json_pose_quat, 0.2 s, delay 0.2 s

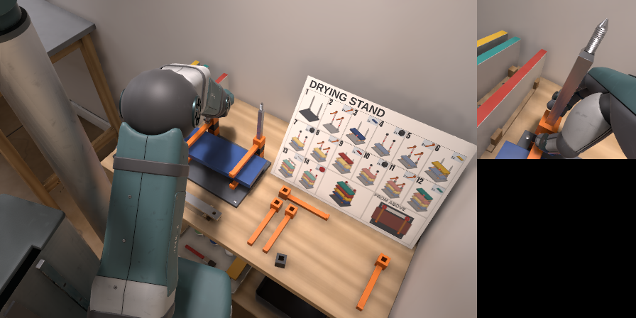R -73 663 121, -36 11 -93, 31 95 -1, 36, tips 15 21 124, 24 72 126, 6 72 125. Base. Camera 212 -28 874, -18 59 -79, 96 30 1
{"arm": {"position": [-0.073, 0.663, 0.121], "rotation": [0.188, -0.153, -0.970, -0.025], "gripper": 0.036, "thumb": [0.015, 0.021, 0.124], "index": [0.024, 0.072, 0.126], "middle": [0.006, 0.072, 0.125]}, "base": [0.000, 0.000, 0.000]}

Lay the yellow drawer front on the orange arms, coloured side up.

{"arm": {"position": [-0.066, 0.660, 0.140], "rotation": [0.187, -0.157, -0.969, -0.025], "gripper": 0.037}}
